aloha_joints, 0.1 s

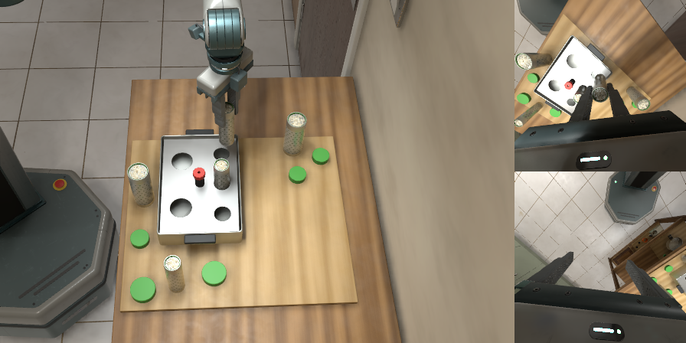R joints 111 58 -89 129 -70 98 -108, 441 -280 321, 0 0 -100, 0 100 0, 128. L joints 101 73 -99 111 -87 91 -132, 518 459 208, 1 1 -100, -17 98 1, 35. Torso joints 740. Base. Camera 1124 -74 1252, -37 39 -85, 68 73 4
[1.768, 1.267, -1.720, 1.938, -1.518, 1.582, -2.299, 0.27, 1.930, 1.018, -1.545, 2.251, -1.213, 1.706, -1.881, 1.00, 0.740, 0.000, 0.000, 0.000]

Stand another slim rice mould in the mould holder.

[1.743, 1.258, -1.723, 1.968, -1.526, 1.556, -2.259, 0.19, 1.930, 1.018, -1.545, 2.252, -1.214, 1.706, -1.881, 1.00, 0.740, 0.000, 0.000, 0.000]
